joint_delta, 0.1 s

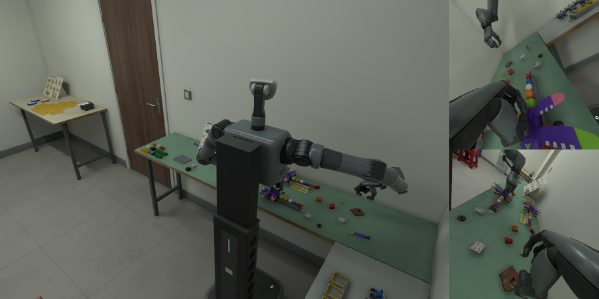R joints 37 81 -72 62 -33 65 67, 494 -458 927, -1 0 -100, 26 97 0, 14, tips 17 25 107, 26 67 109, 6 44 75, -13 41 67. L joints 5 42 -58 125 29 -53 -6, 341 12 850, 1 -1 -100, -34 94 -1, 0, tips 17 -39 107, 24 -51 109, 6 -44 75, -13 -40 67. Torso joints 762. Base. Camera -986 -601 1889, 70 54 -46, 61 -79 0

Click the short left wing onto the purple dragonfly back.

R503496499493499504501500t500499500i500500501m500500500r500500500 L495489502484501503488501t501498499i500503498m500500499r500500499 T499 B500500500
